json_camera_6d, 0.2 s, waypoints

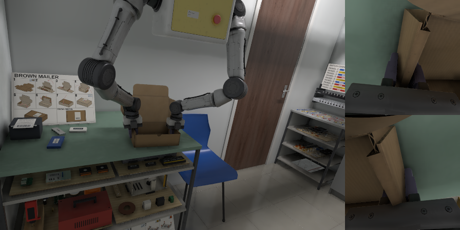R 5 118 1207, -14 94 31, 93 2 36, 12. L -213 105 1118, -3 94 35, 94 -9 32, 19. Base. Camera 1332, 13 -94 -31
{"right": {"position": [0.005, 0.118, 1.207], "rotation": [-0.336, -0.337, 0.879, 0.932, 0.016, 0.363], "gripper": 0.012}, "left": {"position": [-0.213, 0.105, 1.118], "rotation": [-0.337, -0.339, 0.878, 0.941, -0.093, 0.325], "gripper": 0.019}, "base": [0.000, 0.000, 0.000]}

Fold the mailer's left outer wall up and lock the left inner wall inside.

{"right": {"position": [0.005, 0.125, 1.208], "rotation": [-0.337, -0.337, 0.879, 0.932, 0.010, 0.361], "gripper": 0.012}, "left": {"position": [-0.219, 0.110, 1.117], "rotation": [-0.336, -0.339, 0.879, 0.933, 0.006, 0.359], "gripper": 0.011}, "base": [0.000, 0.000, 0.000]}
